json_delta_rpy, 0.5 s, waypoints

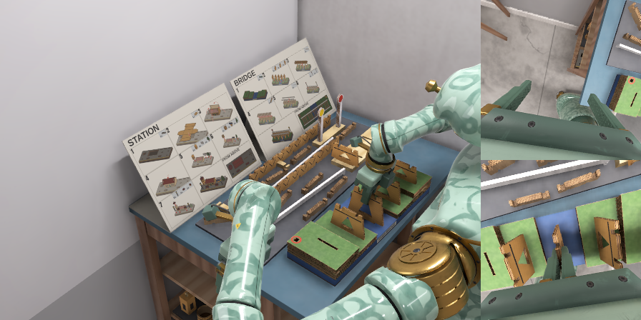R 407 -172 95, 17 -2 -98, -4 -100 1, 5. L 426 300 204, 21 0 -98, -1 -100 0, 110. Base. Camera -102 850 1037, 55 -59 -59, -76 -65 -5

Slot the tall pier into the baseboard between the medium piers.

{"right": {"position": {"x": 0.5, "y": -1.8, "z": -12.5}, "rotation": {"roll": 0.8, "pitch": 0.0, "yaw": 0.0}, "grip": 0.00}, "left": {"position": {"x": 0.2, "y": 0.3, "z": -0.3}}, "base": {"forward": 0.0, "left": -0.2, "turn_left": 0.0}}
